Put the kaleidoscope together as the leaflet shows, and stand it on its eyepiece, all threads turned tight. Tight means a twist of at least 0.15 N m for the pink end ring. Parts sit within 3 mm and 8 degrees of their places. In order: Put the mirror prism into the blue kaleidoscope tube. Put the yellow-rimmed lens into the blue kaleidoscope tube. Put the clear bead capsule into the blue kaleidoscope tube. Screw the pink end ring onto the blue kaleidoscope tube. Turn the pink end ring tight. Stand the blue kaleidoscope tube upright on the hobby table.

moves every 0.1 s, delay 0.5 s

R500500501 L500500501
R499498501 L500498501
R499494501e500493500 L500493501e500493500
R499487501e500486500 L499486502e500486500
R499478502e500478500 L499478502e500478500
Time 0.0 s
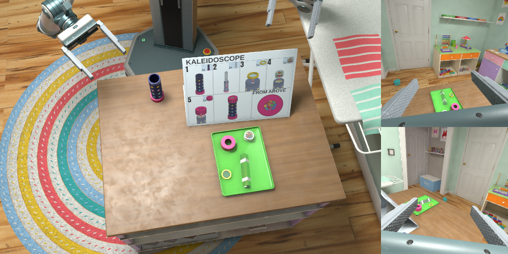C567 R429764418568523430428501430128e350817504 L573737430478529407404477516128e615795516

R500471502e500472498 L499472502e501471499
R500467502e499468496 L500467501e503466499
R500469501e499469497 L500469501e502467499
R500472501e500471498 L500471501e501470499
R499474501e500473500 L499473502e500472500
R499474501e500473500 L499473502e500473500
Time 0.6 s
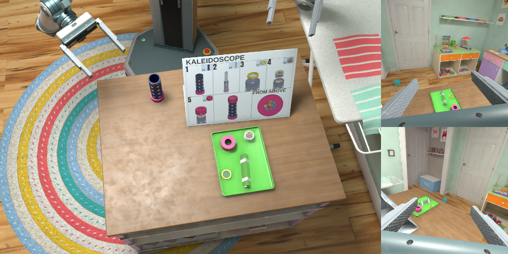C567 R429759418568523430428501430128e350810503 L573732430478529407404477516128e616788516

R499474501e500473500 L499474502e500473500
R500474502e500473500 L499474502e500473500
R500473502e500473500 L499473501e500473500
R500472502e500472500 L500472501e500471500
R499472501e500472500 L500472501e500472500
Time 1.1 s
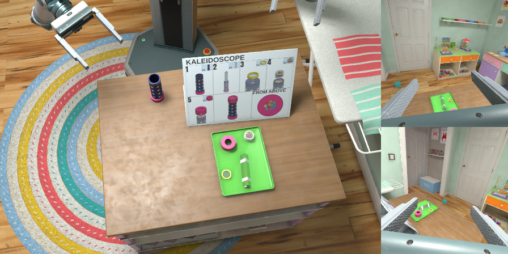C567 R429746418568523430428501430128e350798502 L574719430478529407404477516128e616776516

R499473501e500472500 L500473502e500472500
R499477501e500475502 L499477502e499476501
R500482501e500480504 L499482502e498482502
hold
hold
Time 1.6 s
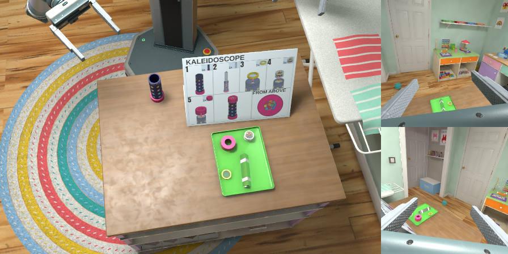C567 R429735418568523430428501430128e350786502 L573708430478529407404477516128e616764516

hold
hold
hold
R499499502
hold
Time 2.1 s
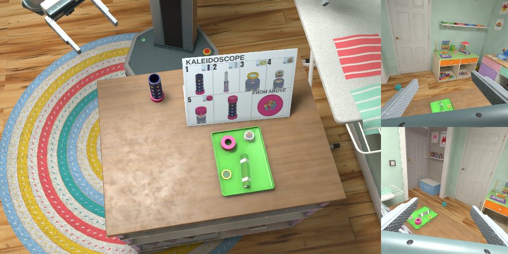C567 R429727418568523430428501430128e350779504 L573700430478529407404477516128e615758516

B500502497
B499507488
L500500501 B499516474
B499525459
B499533446
B498538436
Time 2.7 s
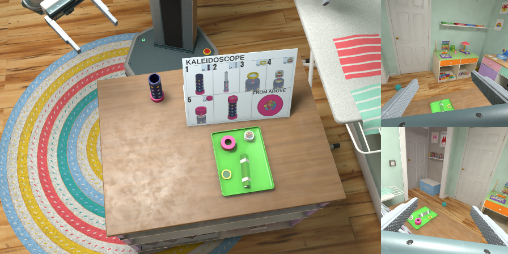C567 R429727418568523430428501431128e350779504 L573700430477529407404477516128e615757516

B499542429
B499544425
B499545424
B499543428
B499539435
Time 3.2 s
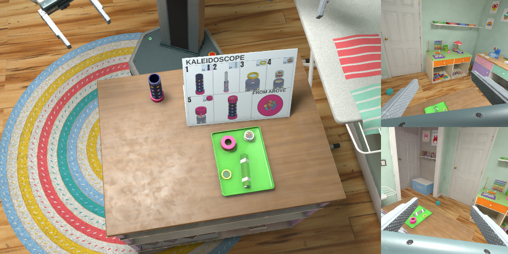C567 R420727422558523422420501441128e354779520 L565700415465529411407477529128e618757491

B499532444
B499525456
B499517470
B499509485
hold
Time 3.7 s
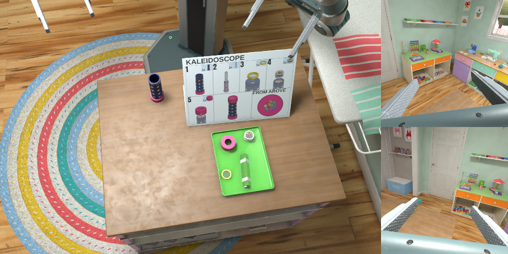C567 R405726433536523410407501464128e366779545 L542700388443529423418477552128e613757448

hold
hold
hold
hold
R507512503500500500462 L490504495
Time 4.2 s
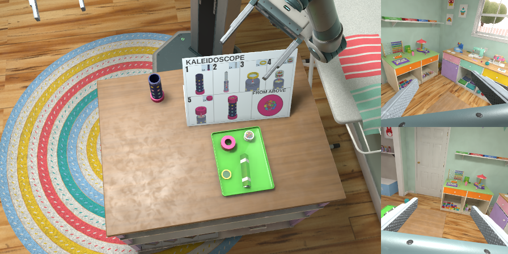C567 R398727440525523406403501475128e372779553 L530700379435529430424477561128e609757433

R514526506501500500500 L478509488
R526546508503499500500 L462517477
R534560509504499501500 L451524469
R541569511505498501500 L444531464
R544572512505498501500 L443537463500501499500
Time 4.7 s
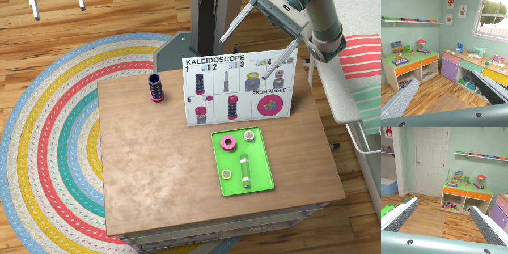C567 R398727440525523406403501475128e372779553 L530700379435529430424477561128e609757434

R545572513506497501500 L446544464501504496500e497480487
R545572513506496502500 L450550466502507492500
R544572513506495502500 L457557468504510487500
R543571513505495502500 L464563471505512484500
R543571512505495502500 L475569474507514481500
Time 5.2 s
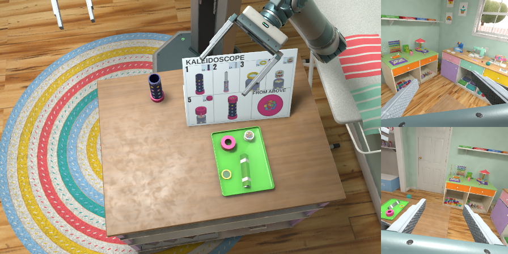C567 R410748443526528407404502474090e383793562 L512708367435529430424477561128e607753430

R544571512505495502500 L485575478507515480500
R545572510504494503500 L498579482508516478500
R545572509504494502500 L507582486508517477500
R544572505503494502500 L517582491509518475500
R542571501502495501500 L525580496509519475500
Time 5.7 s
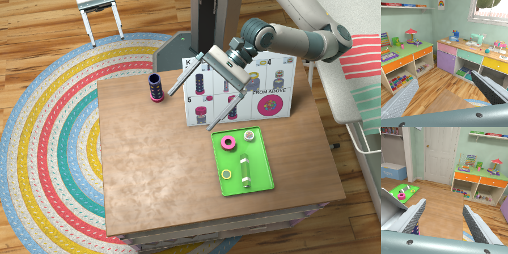C567 R430780448530536412405501468090e398806575 L492733352433546442430486570128e607739423

R535562495 L533577500510519474500
R527549491 L539575503510519474500
R516530492 L545572506509519474500
R508515495 L549570507509518474500
L553567509509518475500
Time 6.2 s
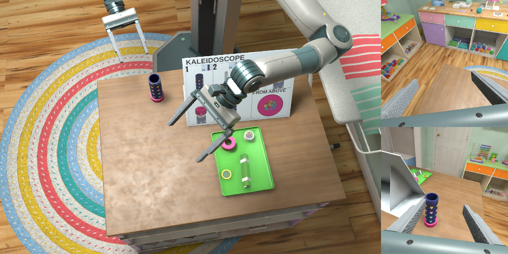C567 R447807450536541416408500461090e412813584 L494764346440570462444497583128e601738418

L556564509508517476500
L558561510508516477500
L560559509507515478500
L561556510507513480500
L561553510506512482500
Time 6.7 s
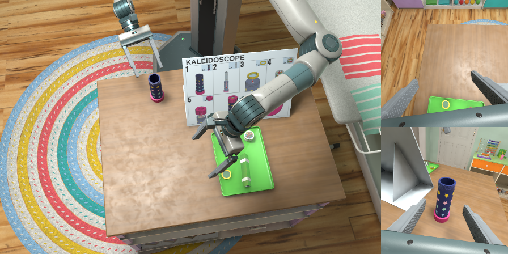C567 R456823447537542417409500459090e419815585 L511794347463592487469501595128e595743415

L554545509504509487500
L543535507502505492500
L527521505
L514510503
hold
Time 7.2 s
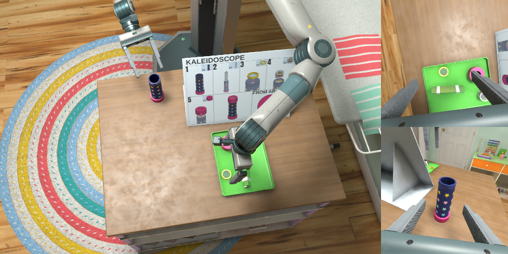C567 R456823447537542417409500459090e419815584 L538822351494600504492495600128e593746415

hold
hold
hold
hold
R500501502 L499500502
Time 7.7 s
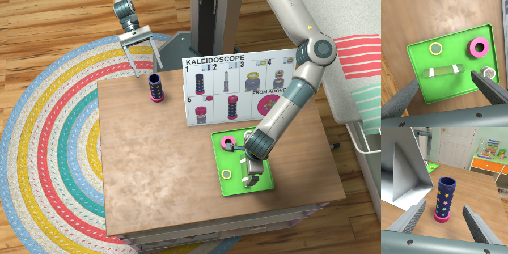C567 R456823447537542417409500459090e419815584 L549831352501600507496493600128e595747417

hold
L499500502
R500500502
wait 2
R502503497 L500508502500501500500
R505506490 L500517502
R509511481 L500526502
R513514473500500501500 L499527501
R514517470e511501470 L499522501
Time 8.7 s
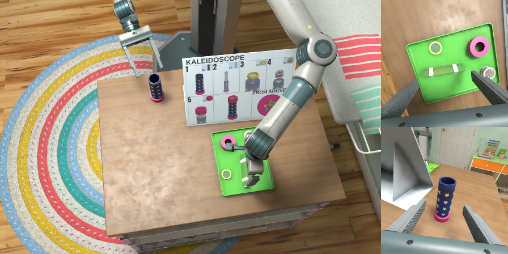C567 R456823447537542417409500459090e419815585 L549831352501600506496494600128e595747417

R515517469 L500515501
R513516472 L500508502
R512513476 L500504503
R508509483 L500504503498500500500
R505506490 L500505503496500500500
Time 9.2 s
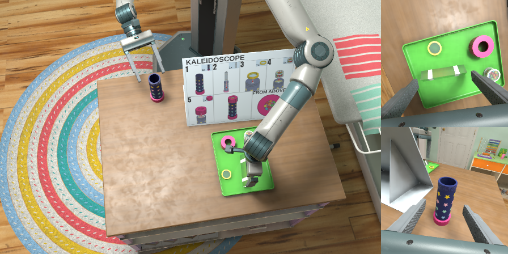C567 R459826440537542417409500459090e423816577 L549839352501600507497493600128e592751417

L500506502495500500500
L499506501495500500500
L500505501496500500500
hold
hold
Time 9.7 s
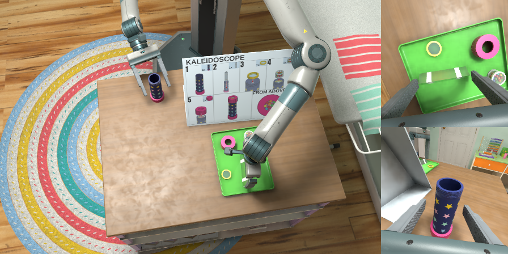C567 R464832429537542417409500459090e426816568 L549843353501600506497494600128e593752418

R500500501
hold
hold
R500500501500500500460 L500500501500500500460
R500500501500500500460 L500500501500500500460
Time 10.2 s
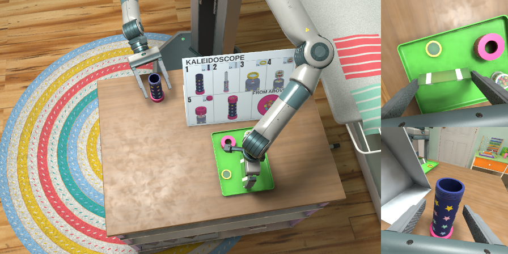C567 R464833429537542417409500459090e427816568 L549845353501600500497500600128e595752419

R500500501500500500460 L500499501500500500460
R500501501500500500460 L500500501500500500490e499504501
R500501501500500500460 L500500501500500500490
R500501501500500500490 L500500501500500500490
R500497498500500500490 L500496502
R500491493500500500490 L499489502
R500483479 L495479508
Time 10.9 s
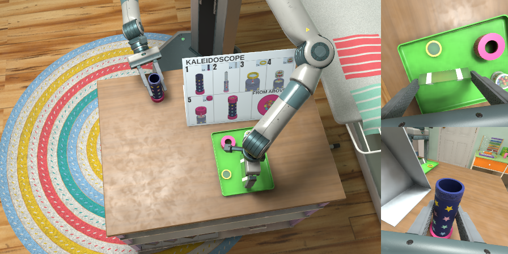C567 R464832429537543417409500459046e427816568 L549845353501600500497500600125e595752419

R501476460499501500500 L489470517
R501476442499503500500 L482468528
R501480429500504500500 L476473538
R501489423500505500500 L473483544
R501496421500506500500e513472428 L471494548
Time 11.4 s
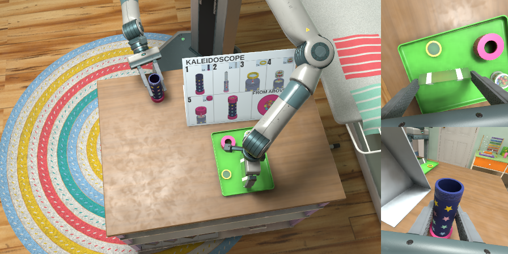C567 R464831427537543417409500459046e427816565 L549843353501600500497500600125e596751419

R502505423500506500500e505465429 L472504544
R501512427500505501500e497458430 L478513536
R501519438e495457438 L485515524
R500522455e493462451 L492514514
R499521474e494473468 L496509507
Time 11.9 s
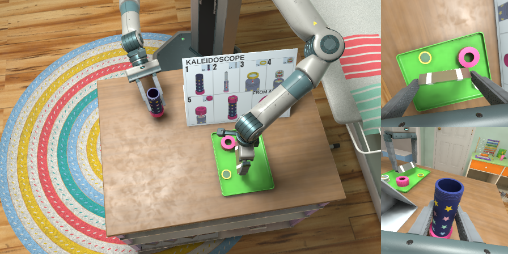C567 R465823401534542416407500463046e432808538 L541832366502600499497501600125e602744421

R497516489500501500500e496484483
R498510497e498493493
L500500502
hold
hold
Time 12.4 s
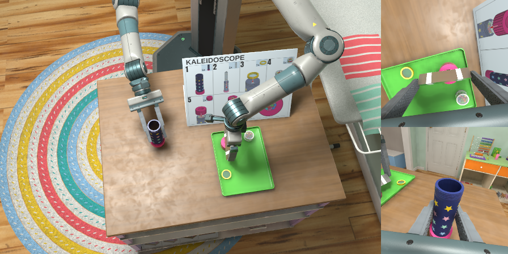C567 R466829374529542414405500468046e430792514 L533837377501600500497500600125e601747422

hold
L500500501500500500510
hold
L500498501
L500494501
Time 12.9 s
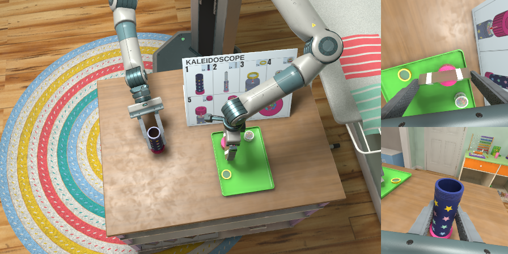C567 R465832372529543414405500468046e430791512 L533837377501600500497500600125e601748422

L501487501501497500500
L501479500503492501500
L503476498506482503500
L506478495510471506500
L508483493513462508500
L509488491515457509500
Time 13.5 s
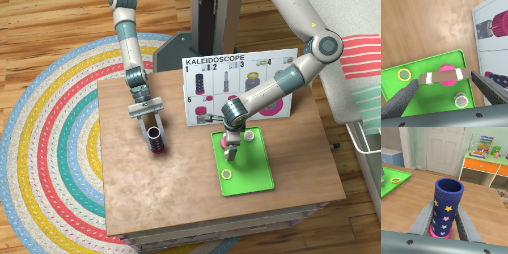C567 R465832372529543414405500468046e430791512 L533836377501600500497500600128e601747421

L508492490516455509500
L507494489515455509500
L507497489515456509500
L508498488515456509500
L508501486515456509500
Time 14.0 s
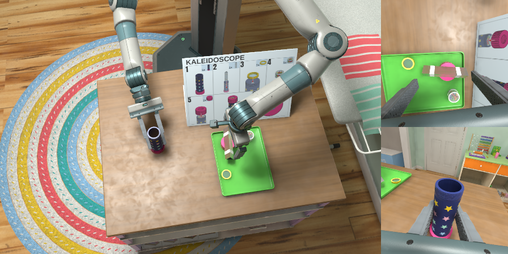C567 R465832372529543414405500468046e430791512 L535828375492599511463487592128e604742421

L508503484515456509500
L507507485513461508500
L505510487510470506500
L502510492506480504500
L500507496503490502500
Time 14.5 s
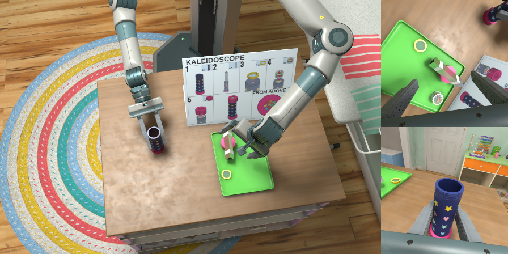C567 R465832372529543414405500468046e430791512 L538826371468592521420462546128e607740423

hold
hold
hold
L497505501500500499460
L494509501500500499460
